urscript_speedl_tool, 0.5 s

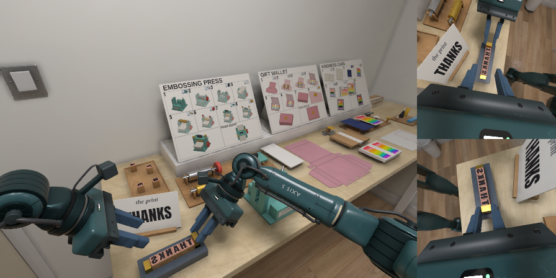R -25 455 326, -57 76 -33, -49 1 87, 21. L -142 366 265, 56 77 31, 48 0 -88, 40. Base. Camera 517, 0 49 87, 100 0 0

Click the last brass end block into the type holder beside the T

speedl(in_tool([-0.016, 0.000, 0.021, 0.00, 0.00, 0.00]), a=5) # right
rq_move(228) # right
speedl(in_tool([0.000, 0.000, 0.000, 0.00, 0.00, 0.00]), a=5) # left
rq_move(162) # left
set_base([0.000, 0.000, 0.000])
